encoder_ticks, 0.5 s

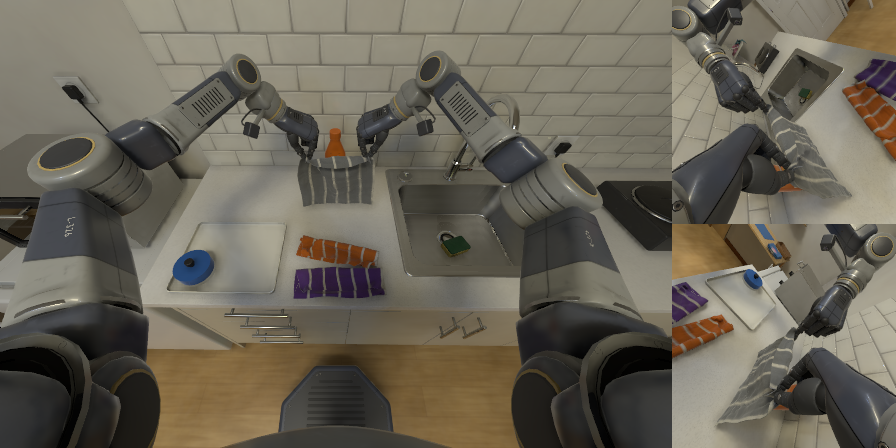R joints 20 89 -67 43 102 -78 -73, 662 -93 1165, 25 0 -97, 1 100 0, 0, tips 15 41 125, 16 56 127, 7 45 63, -10 43 56, -22 42 51. L joints 20 96 -87 43 122 -71 -75, 660 83 1160, 24 0 -97, 0 100 0, 0, tips 14 -39 125, 16 -53 126, 6 -45 62, -10 -43 56, -22 -42 51. Torso joints 685. Base. Head 0 52. Camera 113 0 1539, 62 0 -79, 0 -100 0
2272,3060,1280,2541,3211,1157,1221,0,15,41,125,16,56,127,7,45,63,-10,43,56,-22,42,51,2280,3138,1061,2543,3434,1243,1192,0,14,-39,125,16,-53,126,6,-45,62,-10,-43,56,-22,-42,51,685,0,0,2048,2047,2634

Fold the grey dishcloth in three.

2350,3016,1255,2704,3199,1196,1291,0,15,55,122,19,40,121,7,45,63,-10,44,55,-21,41,51,2360,3128,1039,2703,3426,1308,1249,0,16,-52,121,18,-40,121,6,-45,62,-10,-43,56,-21,-41,51,684,0,0,2048,2047,2634
